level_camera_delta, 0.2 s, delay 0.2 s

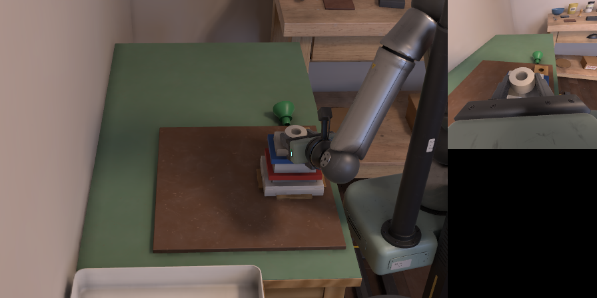R 182 936 1258, -29 35 89, 95 1 30, 53. Base. Camera 1904, 1 61 79, 100 -2 0

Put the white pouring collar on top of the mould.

R500501500499500500525 B500500500
